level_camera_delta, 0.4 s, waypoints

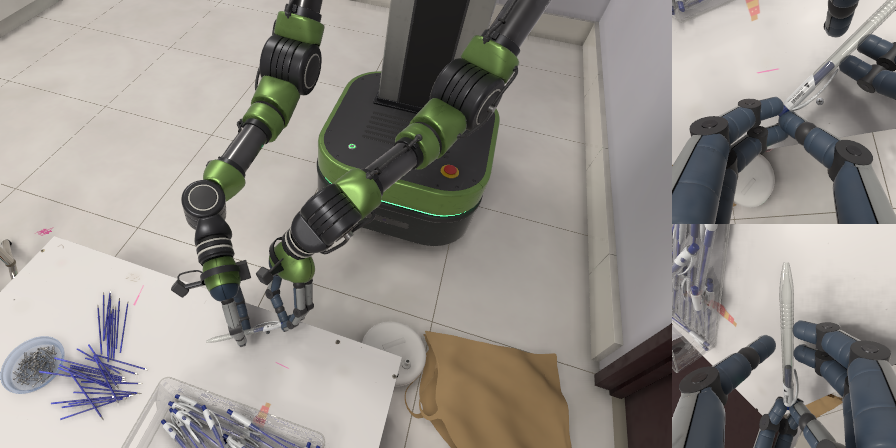R -147 738 319, 21 84 -50, -23 55 81, 14, tips 0 -16 146, 12 16 146, -12 15 147. L -66 736 348, -9 84 -54, -79 27 56, 0, tips 0 4 144, 12 -9 147, -12 -2 144. Camera 1054, 3 79 61, 100 -3 0

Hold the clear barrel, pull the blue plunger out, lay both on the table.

R500500500500500500486t500507500i500494500m500494500 L500500500t500486493i500519491m500508496
